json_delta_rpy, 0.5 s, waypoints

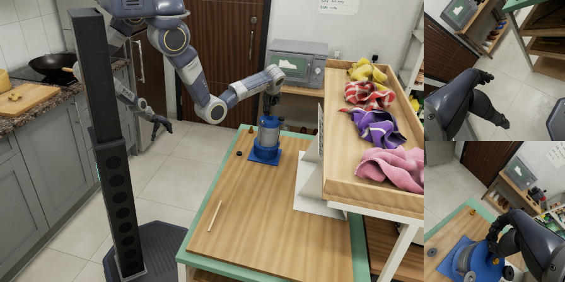R 573 -82 1028, 0 -1 -100, 62 78 0, 20, tips 14 30 124, 24 64 125, 7 65 125, -10 40 64, -21 40 58. L 190 289 797, 0 0 -100, -96 -29 0, 96, tips 15 12 123, 21 -106 124, 4 -106 125, -13 -107 122, -28 -104 102. Base. Camera -230 -1092 1655, 39 75 -53, 89 -45 2

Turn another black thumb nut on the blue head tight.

{"right": {"position": {"x": 0.9, "y": 0.9, "z": 0.4}, "rotation": {"roll": 0.1, "pitch": 0.0, "yaw": -60.9}, "grip": 0.05, "thumb": {"thumb_x": 2.5, "thumb_y": 17.0, "thumb_z": -5.0}, "index": {"index_x": -1.3, "index_y": -9.1, "index_z": -2.8}, "middle": {"middle_x": -0.4, "middle_y": -8.4, "middle_z": -3.6}, "ring": {"ring_x": 0.0, "ring_y": 0.0, "ring_z": -4.1}, "little": {"little_x": -0.1, "little_y": 0.7, "little_z": -3.8}}, "left": {"position": {"x": 0.5, "y": 0.3, "z": -0.2}}, "base": {"forward": 0.1, "left": 0.0, "turn_left": 0.0}}
